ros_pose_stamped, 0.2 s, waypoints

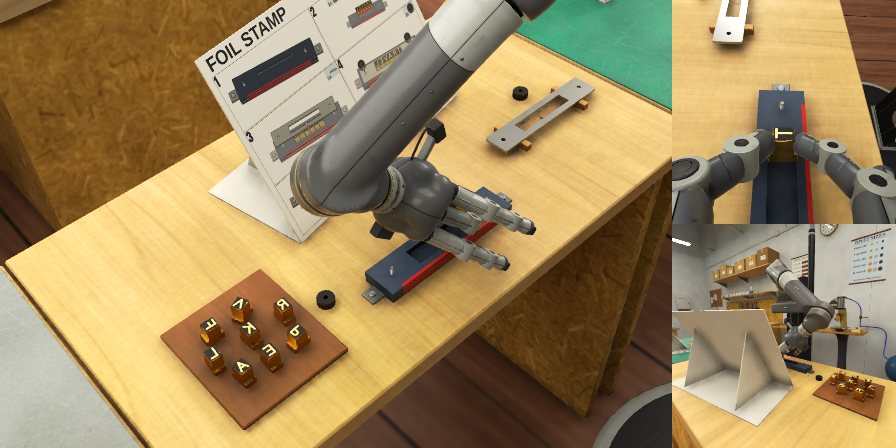R 463 335 57, 0 -74 -67, -100 -2 2, 14, tips 0 -20 175, 30 100 175, 0 18 177, -30 95 176. Camera -109 920 882, 58 -38 -72, -61 -79 -7
pose: {position: {x: 0.4630, y: 0.3352, z: 0.0567}, orientation: {x: 0.654, y: -0.638, z: 0.285, w: 0.290}}
gripper: {position: 0.0145}
thumb: {thumb_x: 0.0000, thumb_y: -0.0202, thumb_z: 0.1748}
index: {index_x: 0.0303, index_y: 0.1000, index_z: 0.1747}
middle: {middle_x: 0.0000, middle_y: 0.0176, middle_z: 0.1772}
ring: {ring_x: -0.0303, ring_y: 0.0949, ring_z: 0.1762}

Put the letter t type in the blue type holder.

pose: {position: {x: 0.4631, y: 0.3355, z: 0.0545}, orientation: {x: 0.654, y: -0.637, z: 0.285, w: 0.290}}
gripper: {position: 0.0000}
thumb: {thumb_x: 0.0000, thumb_y: -0.0097, thumb_z: 0.1710}
index: {index_x: 0.0303, index_y: 0.0997, index_z: 0.1748}
middle: {middle_x: 0.0000, middle_y: 0.0013, middle_z: 0.1705}
ring: {ring_x: -0.0303, ring_y: 0.0945, ring_z: 0.1763}
